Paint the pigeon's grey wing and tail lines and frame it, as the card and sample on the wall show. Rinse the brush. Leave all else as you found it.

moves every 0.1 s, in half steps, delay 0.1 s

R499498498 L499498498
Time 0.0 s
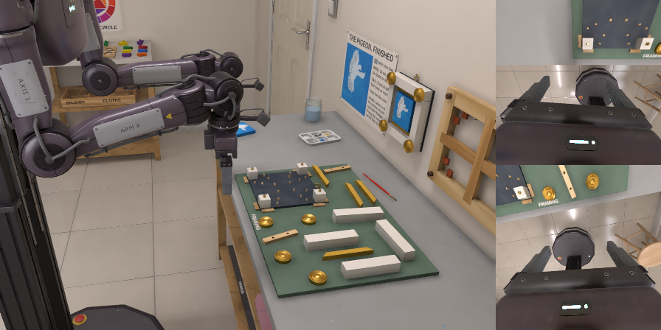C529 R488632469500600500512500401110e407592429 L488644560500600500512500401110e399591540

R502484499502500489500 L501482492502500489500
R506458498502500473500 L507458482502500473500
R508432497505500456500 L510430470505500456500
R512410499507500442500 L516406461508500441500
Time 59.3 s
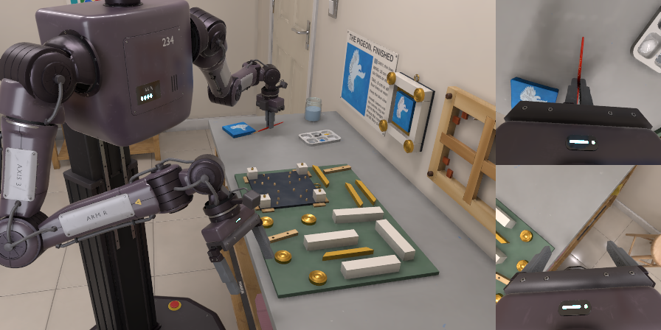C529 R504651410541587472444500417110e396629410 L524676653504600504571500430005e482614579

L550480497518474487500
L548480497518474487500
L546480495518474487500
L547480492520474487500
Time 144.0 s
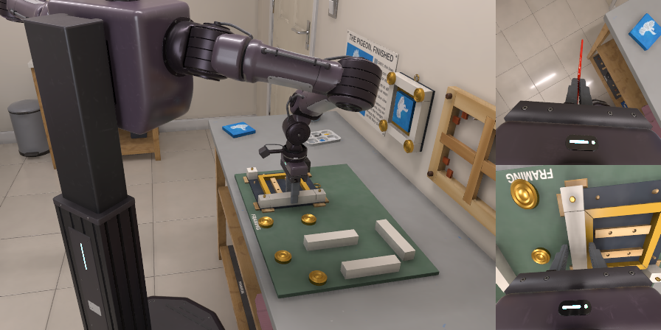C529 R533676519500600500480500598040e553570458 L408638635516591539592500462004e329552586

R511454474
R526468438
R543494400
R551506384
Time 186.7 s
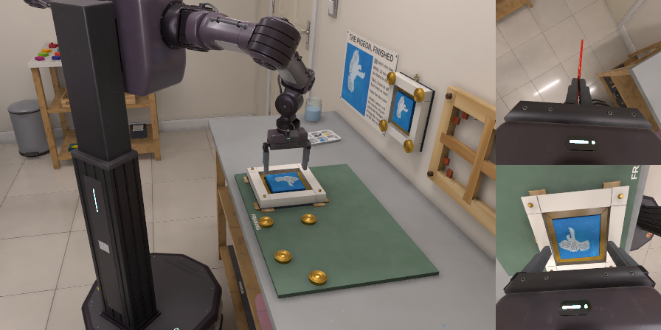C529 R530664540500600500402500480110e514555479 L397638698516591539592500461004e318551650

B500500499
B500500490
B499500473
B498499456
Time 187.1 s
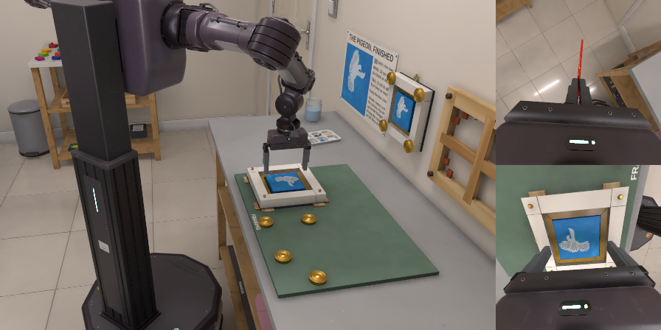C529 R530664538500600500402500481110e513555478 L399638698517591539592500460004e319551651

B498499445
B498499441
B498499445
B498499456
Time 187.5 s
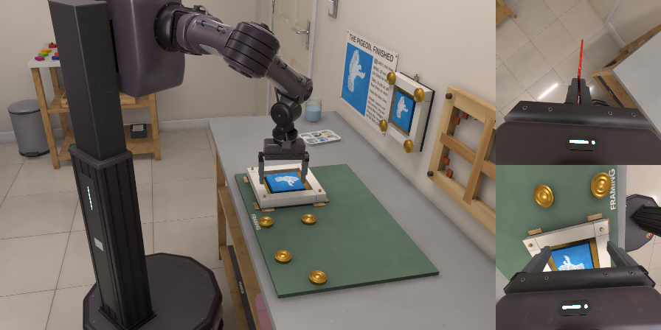C529 R525664519500600500400500496110e499555462 L421638697523591536584500446004e335551663

B499500471
hold
hold
hold
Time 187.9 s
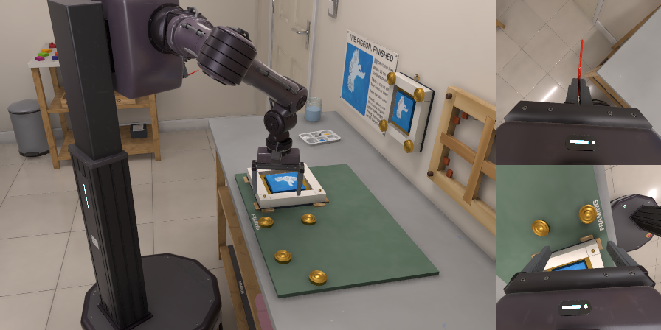C529 R521664508500600500400500506110e490555454 L434638695526591533579500438004e346551670

hold
hold
R496500495500504500460
R491506484500522500460
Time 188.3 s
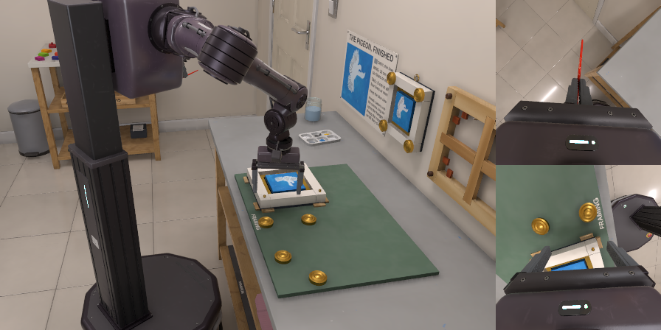C529 R521664508500600500400500506110e490555454 L434638696526591533579500438004e345551669

R482514469500544500460
R474524455502566499500e456494485
R469530448502578499460e455498486
R471532454500568500464e468500491
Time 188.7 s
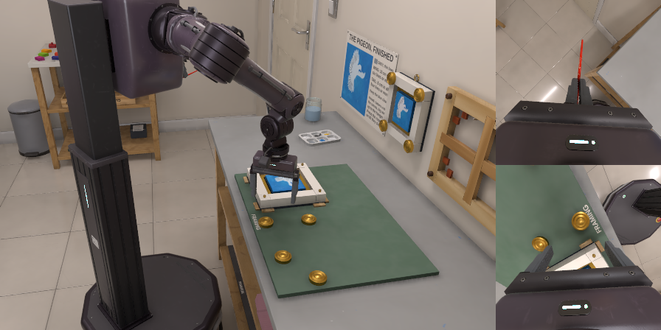C529 R518667502500600500407500537094e485554452 L434638696526591533579500438004e346551670

R479528468500546500500e478502494
R491516484499524498500
hold
R499498498500500500500
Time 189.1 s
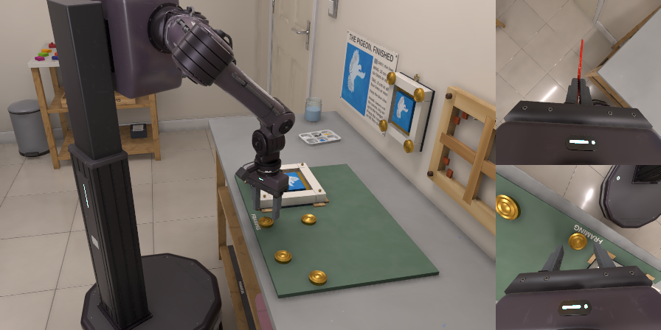C529 R514673495500600500427500569058e479554451 L434638695526591533579500438004e346551670

hold
hold
R497500500
hold
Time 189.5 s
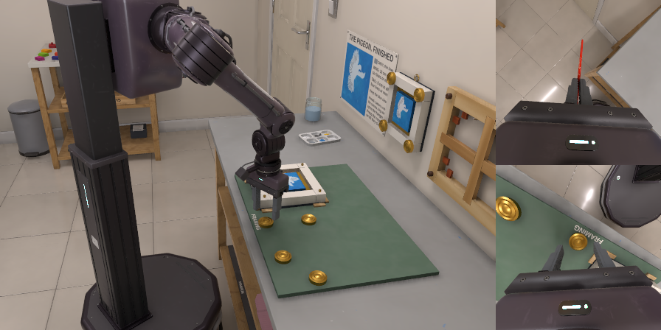C529 R513673495500600500427500569058e479554450 L434638696526591533579500438004e346551670

hold
hold
R500516497
R499534496
R499536496
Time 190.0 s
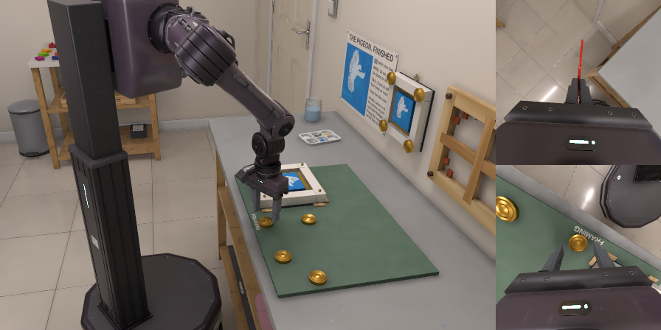C529 R514676495500600500427500569058e480554451 L434638696526591533579500438004e346551670

R499530498
R498516501
R499504498
hold
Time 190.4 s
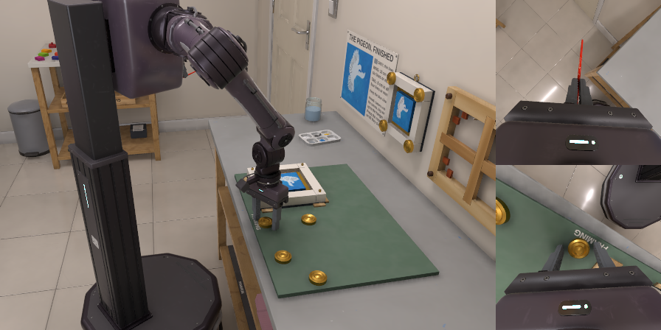C529 R514681495500600500427500569058e486556452 L434638696526591533579500438004e346551670

R497498500500500500460
R497498500500500500460
R497500500500500500460
hold
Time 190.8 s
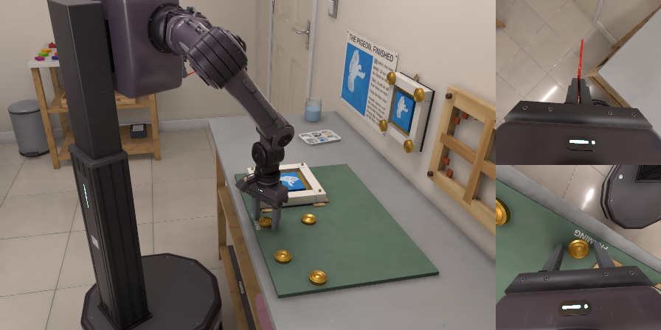C529 R514681495500600500427500569058e486556452 L434638696526591533579500438004e346551670

R499500498500500500460
R499498498500500500460
R500498500500500500490
R500500500500500500490
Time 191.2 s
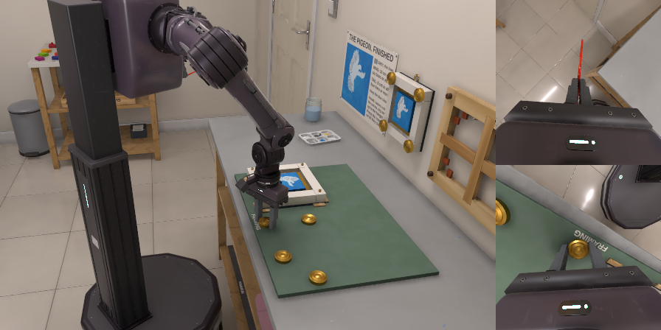C529 R514681494500600500427500569040e486556452 L434638696526591533579500438004e346551670

R499500498502500499490
hold
R497498500500500500500
hold
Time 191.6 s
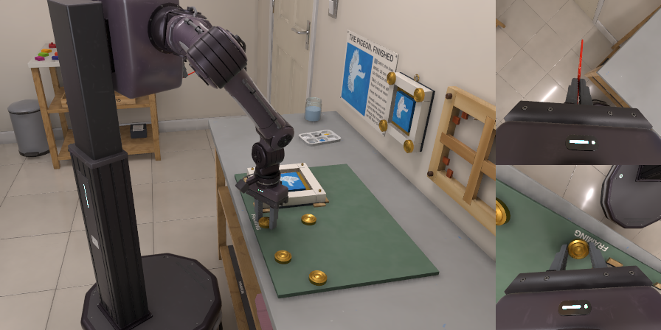C529 R514681494500600500427500569040e485556452 L434638696526591533579500438004e346551670

hold
hold
R499468506
R499440518
R497438552
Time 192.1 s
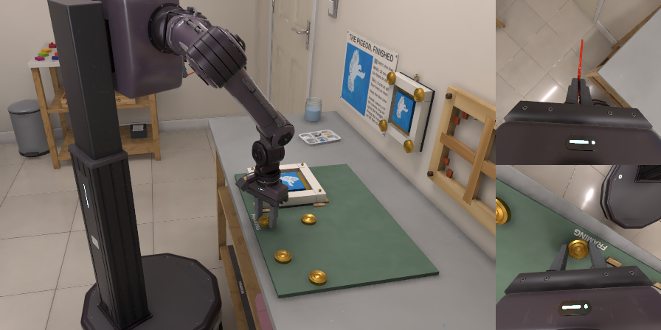C529 R514676496500600500427500569040e482554451 L434638695526591533579500438004e346551670

R496450585
R499472586
R499490566
R498498534
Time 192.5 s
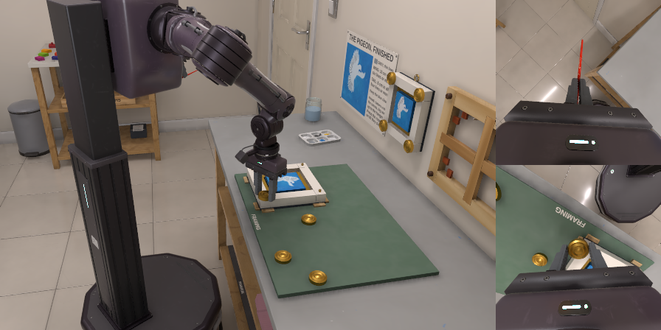C529 R513668510500600500427500569040e490556454 L434638696526591533579500438004e346551670

hold
R496500498
hold
hold
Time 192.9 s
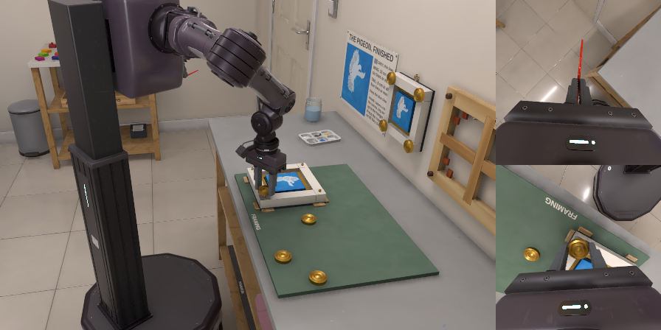C529 R513668515500600500427500569040e494557456 L434638695526591533579500438004e345551669

R500504500
R499510498
R498510497
R498508497
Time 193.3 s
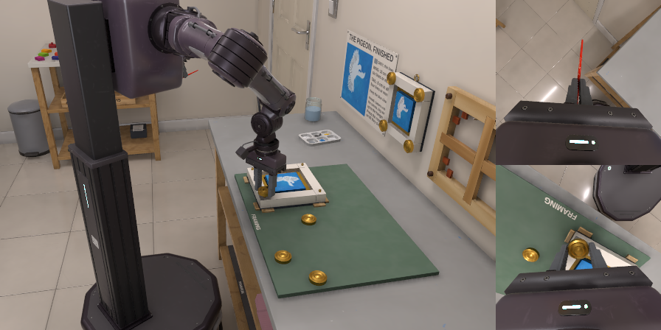C529 R513669515500600500427500569040e495557456 L434638696526591533579500438004e346551670

R497506500e504508499
R498506501
hold
hold
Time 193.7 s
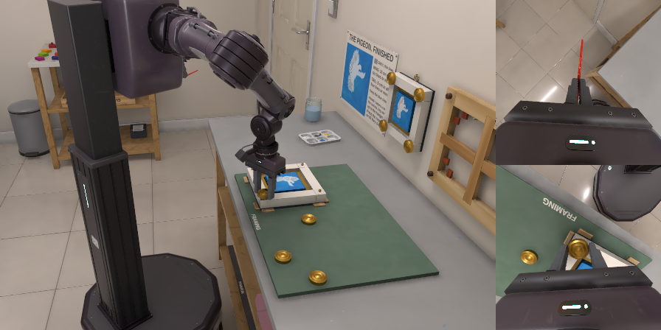C529 R513671515500600500427500569040e496558456 L434638696526591533579500438004e345551670

hold
R499506498
R499512498
R499512498
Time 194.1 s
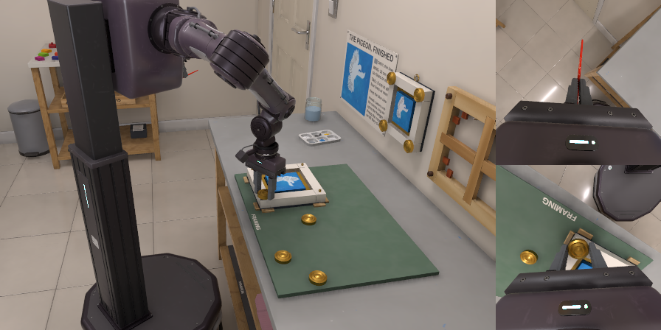C529 R513671515500600500427500569040e496558456 L434638696526591533579500438004e346551670

R499510498
R499510498
hold
R499502498
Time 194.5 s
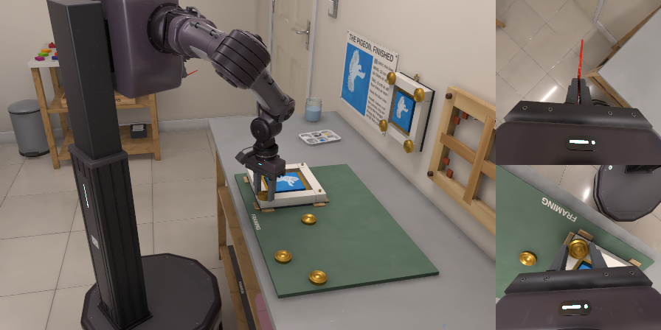C529 R513672515500600500427500569040e497558457 L434638696526591533579500438004e346551670

R499494498
R499490498
R497490500
R497492500
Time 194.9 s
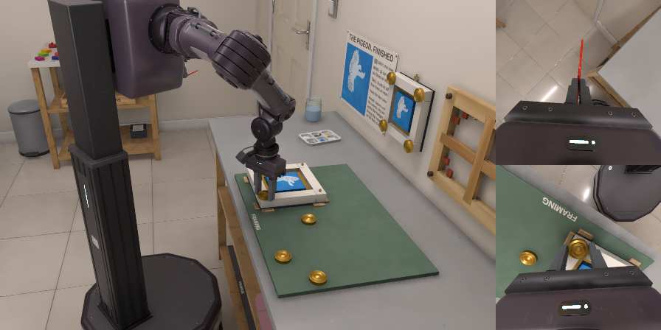C529 R513672515500600500427500569040e496558457 L434638696526591533579500438004e346551670

hold
hold
hold
R499500498500500500512
R499502498
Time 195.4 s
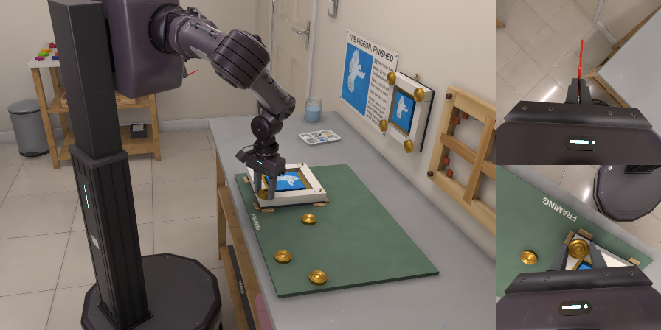C529 R513671515500600500427500569040e496558456 L434638696526591533579500438004e345551669

hold
hold
hold
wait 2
R506474495500500500506
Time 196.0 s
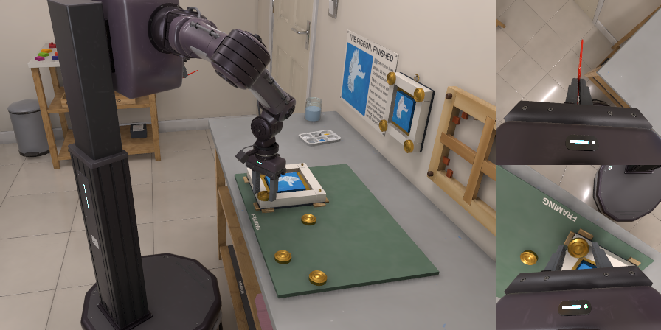C529 R513671515500600500428500569052e496558457 L434638696526591533579500438004e346551670

R520454487
R553474468e480500490
R588504451e500510500
R604524445
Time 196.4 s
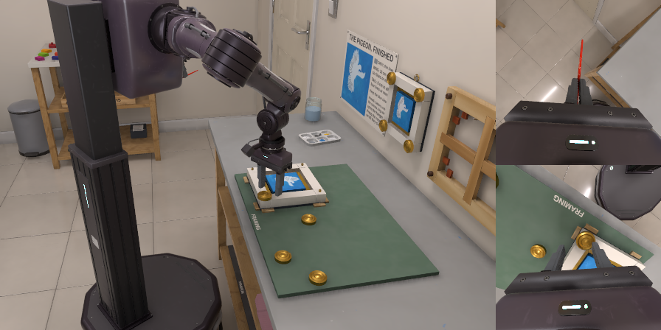C529 R519666511500600500428500569052e492557455 L434638696526591533579500438004e346551670

R599532446500498500500
R576528458
R550518470
R522508483
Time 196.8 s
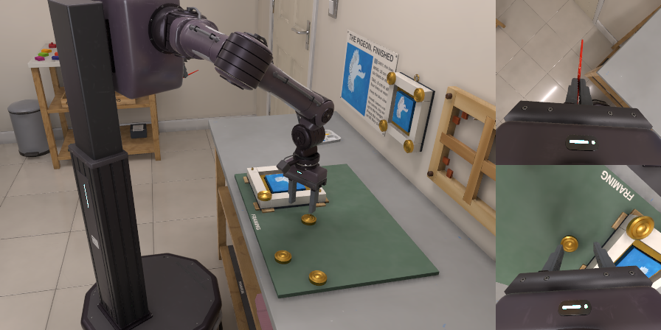C529 R540672500499600500427499568058e498558458 L435638696526591533579500438004e346551670

hold
hold
hold
R500518500
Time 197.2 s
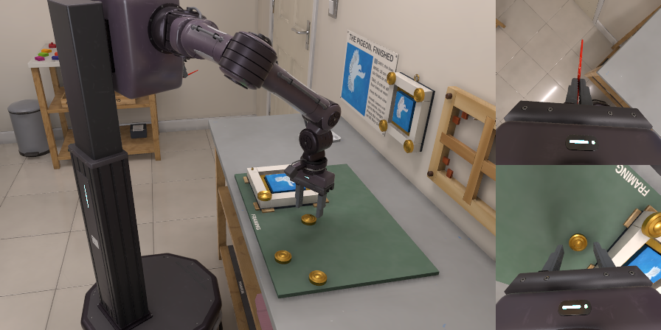C529 R543673498500600500427500568058e500559458 L434638695526591533579500438004e345551669

R502534499
R500536500
R500530500
R497516500
